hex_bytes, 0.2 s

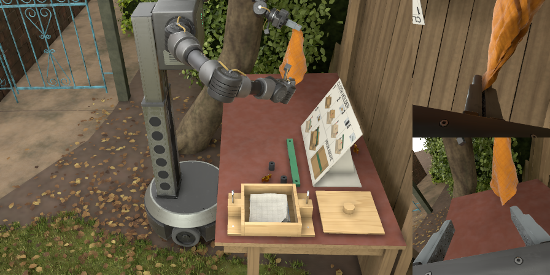R 273 880 1593, 7 27 96, 100 0 -7, 85. L 407 776 1915, 86 35 -38, 40 0 92, 2. Base. Camera 1968, -3 59 80, 100 5 0

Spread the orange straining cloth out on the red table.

7E784A7C17FC7227F64668BB7B781082981B809FFF800800800
